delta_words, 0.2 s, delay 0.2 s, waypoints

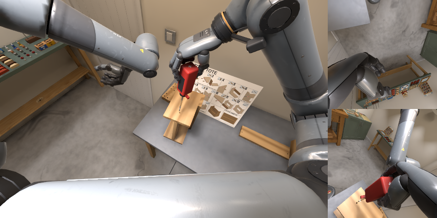R 73 276 297, -1 100 0, -99 -1 14, 35, tips 7 20 122, 26 71 124, 6 72 124, -14 43 56. L -247 346 382, -100 0 6, 0 -100 -1, 40, tips 17 -19 124, 26 -75 125, 6 -75 124, -15 -76 121. Base. Head -2 58. Camera 781, 0 85 53, 100 0 0

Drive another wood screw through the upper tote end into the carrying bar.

R right 4 down 2 near 2 tipleft 1 close 14t509541485i498478493m500478489r500499500 L right 1 open 1t501500500i500501500m500500500r500500500 B500500500 E499498
